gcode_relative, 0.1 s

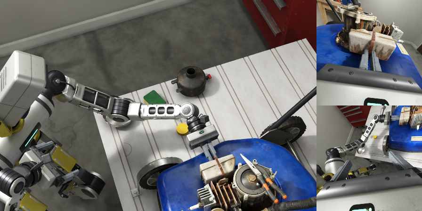R 327 -69 550, 11 76 -64, 92 -32 -23, 110. L 690 260 251, 76 -62 -20, -64 -77 0, 8. Camera 966 -480 1823, -30 46 -83, 89 45 -7

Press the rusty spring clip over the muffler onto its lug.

T2 G91 G1 X0.0 Y0.0 Z0.0 A0.0 B0.0 C-0.2 S0.0
